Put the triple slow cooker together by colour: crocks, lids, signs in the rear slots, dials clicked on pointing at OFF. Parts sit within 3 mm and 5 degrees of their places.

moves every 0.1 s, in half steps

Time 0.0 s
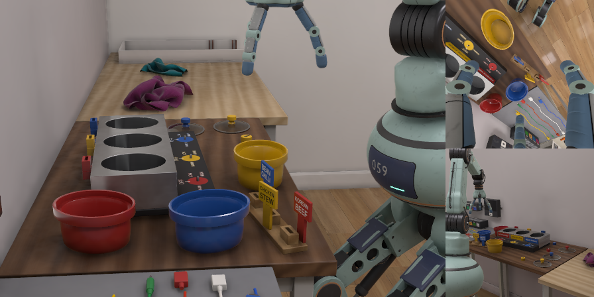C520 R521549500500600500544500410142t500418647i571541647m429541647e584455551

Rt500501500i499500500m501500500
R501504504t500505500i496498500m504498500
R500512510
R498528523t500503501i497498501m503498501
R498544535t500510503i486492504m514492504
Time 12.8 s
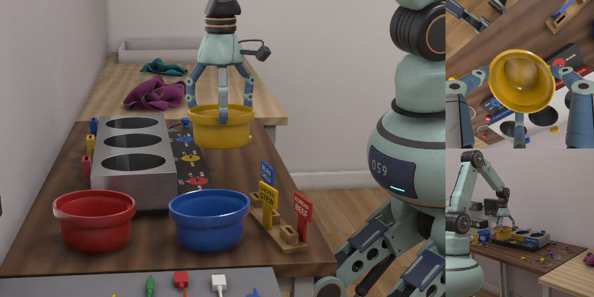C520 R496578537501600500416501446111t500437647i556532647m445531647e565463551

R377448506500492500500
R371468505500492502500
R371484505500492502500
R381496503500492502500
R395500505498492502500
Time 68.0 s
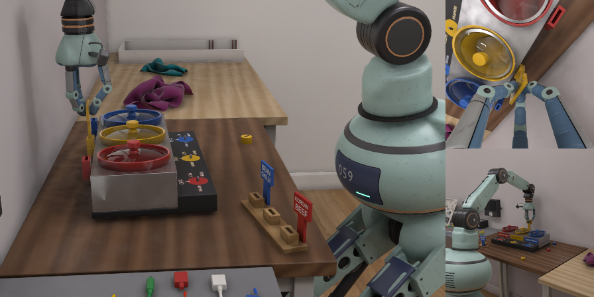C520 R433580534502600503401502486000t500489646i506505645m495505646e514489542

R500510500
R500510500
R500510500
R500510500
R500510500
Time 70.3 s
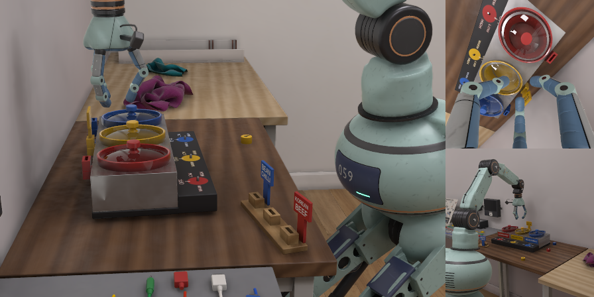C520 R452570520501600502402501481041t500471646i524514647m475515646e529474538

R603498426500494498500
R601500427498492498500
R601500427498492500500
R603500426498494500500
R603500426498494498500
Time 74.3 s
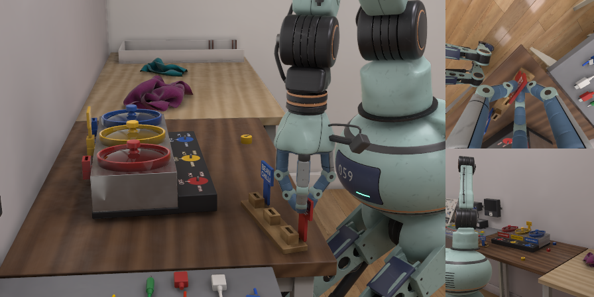C520 R530598463500600500407500463001t500488646i505504646m494504646e553469514

R498454502m524486479
R492434503t500521488
R473418510
R451412520502504500500
R422420533502506500500
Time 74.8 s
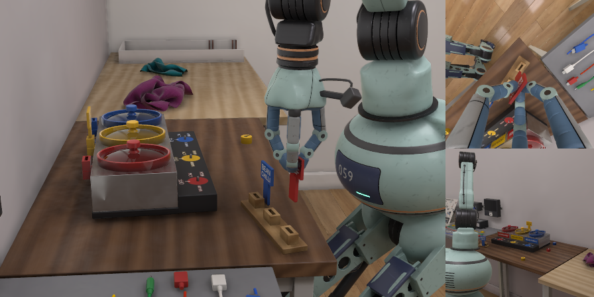C520 R525580465500600500407500464000t500489646i505504646m495504646e557462524

R399438541500508500500
R384460547500508500500
R378480548502508500500
R378494548502510502500
R377500551500510502500
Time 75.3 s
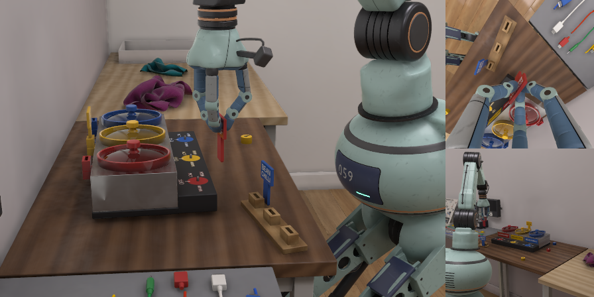C520 R494570478500600500404500472000t500489646i505504646m495504646e549464529

R379502552500508502500
R377502551500508502500
R378502548500508502500
R377502551502510502500
R379502550502510502500
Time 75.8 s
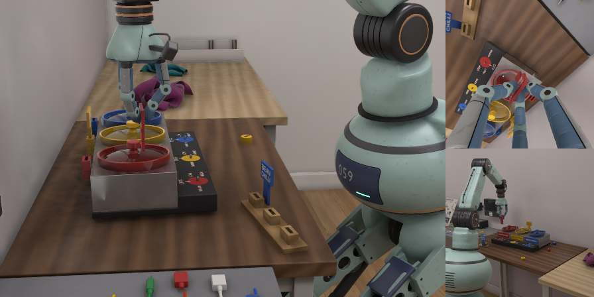C520 R462570492500600500402501480000t500489646i505504646m495504646e533474528

R384506547500508502500
R405518538500506502500
R430530530500506502500
R458530517
R481522507
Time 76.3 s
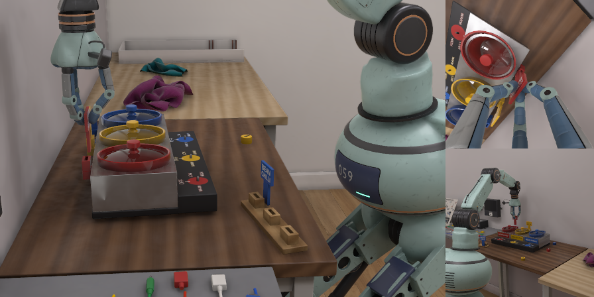C520 R439575502500600500401501486000t500489646i505504646m495504646e518489529

R494512501
hold
hold
hold
R500502500500498500500
R498504500498494498500
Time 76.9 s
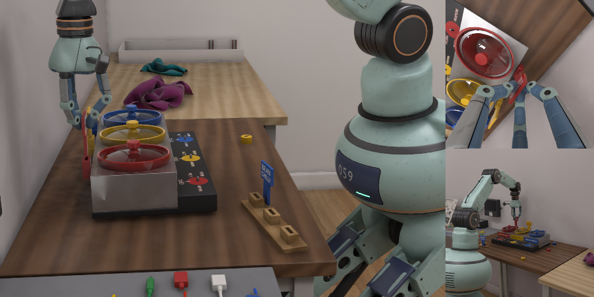C520 R438577502500600500401500485000t500489646i505504646m495504646e517490529

R496506503496494499500
R498506502
R500506500
R500508500
R500510500
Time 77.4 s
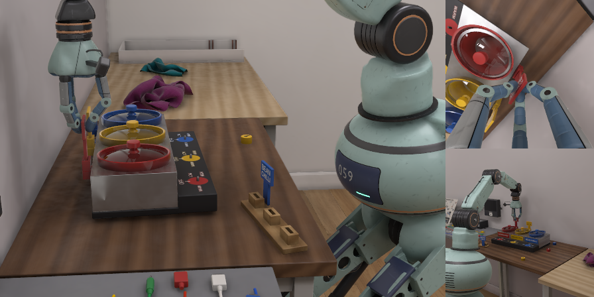C520 R438578502500600498402500482000t500489646i505504646m495504646e516490530

R500510500
R500508500
R500510500
R500510500
R500510500
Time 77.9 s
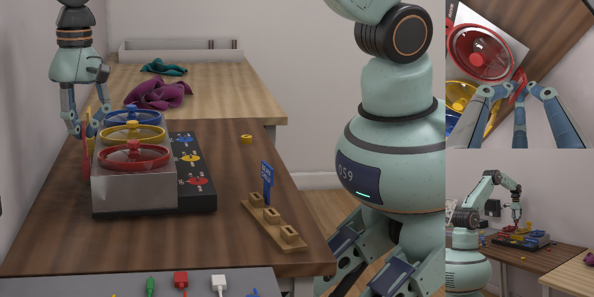C520 R438581502501600498402500482000t500489646i505504646m495504646e516491530

R500510500
R500510500
R500508500
hold
R500500500
hold
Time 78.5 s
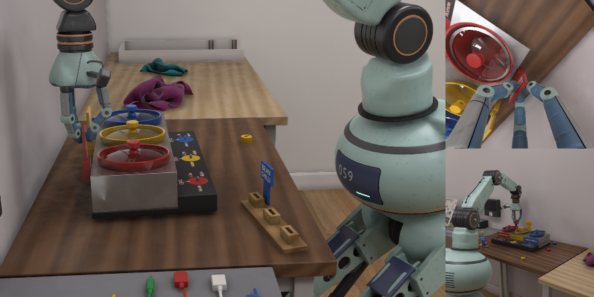C520 R438583502500600498402500482000t500489646i505504646m495504646e515492529

hold
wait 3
R500500502t500511494i486492491m513492491
R500498502t500501500i499500500m501500500
Rt500498500i502501500m498501500
Rt500496500i504502500m497502500
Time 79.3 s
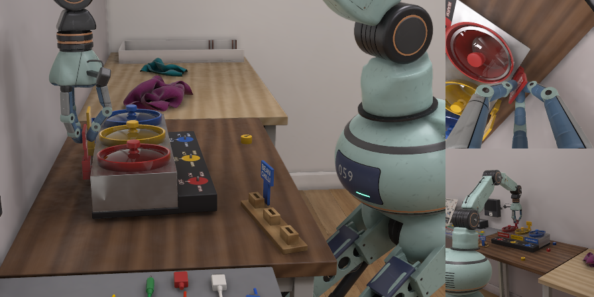C520 R438582502500600498402500482005t500486647i507506647m493505647e515492530

Rt500490499i511505499m490505499
R500498500t500480499i518509500m483509500
R500490500t500486500
R502480500t500493500
R512462498
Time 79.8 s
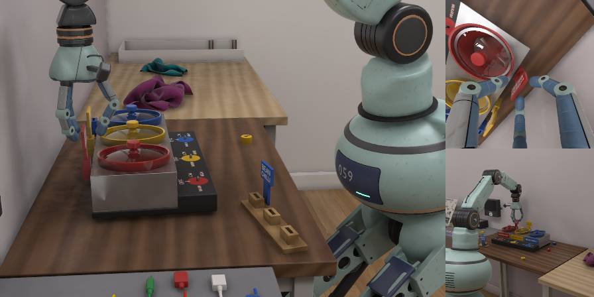C520 R438579502501600498402500482041t500470646i524514647m476514647e516491530

R526446498500498500500t500502500m498501500
R555448499500496500500
R583464499502496500500
R609480498502496500500
R623492498500494498500
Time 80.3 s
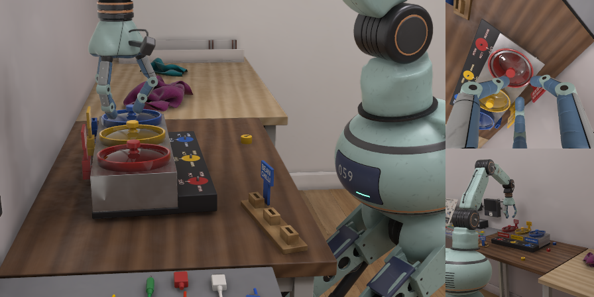C520 R459570502500600499402500479042t500471646i525515647m475515647e530475532

R629500497500494498500
R629506497502494500500
R629518497502494500500
R629532497502494498500
R621548498502494498500
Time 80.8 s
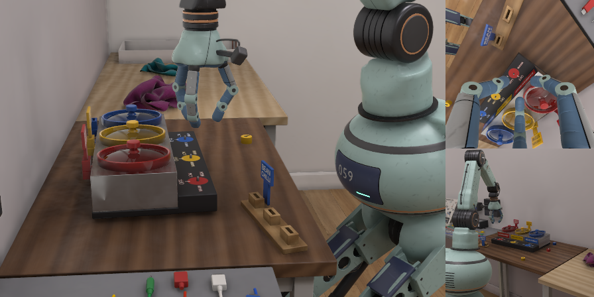C520 R493575501499600500404499473042t500471646i525515647m475515647e551461537

R617560499
R609562498500496498500
R597556498500494498500
R571542499
R542526499
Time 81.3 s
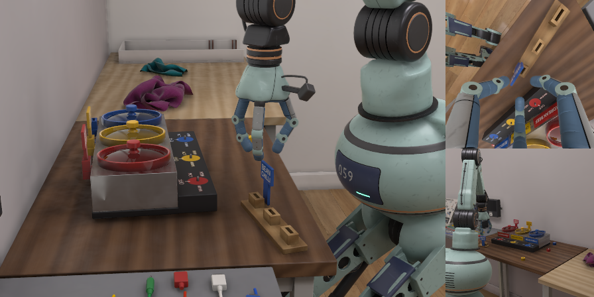C520 R518589500500600500405500470042t500471646i525515647m475515647e557458537

R520512501
hold
hold
hold
hold
R500504498t500504500i496497500m504497500
